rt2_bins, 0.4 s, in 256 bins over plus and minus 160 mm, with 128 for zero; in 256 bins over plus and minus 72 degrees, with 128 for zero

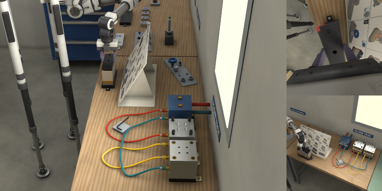R 334 -385 129, 0 0 -100, 93 -36 0, 56. Base. Camera -67 -2181 1230, 25 76 -59, 95 -32 -1

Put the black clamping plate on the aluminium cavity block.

0 128 128 124 128 128 128 97 128 128 128
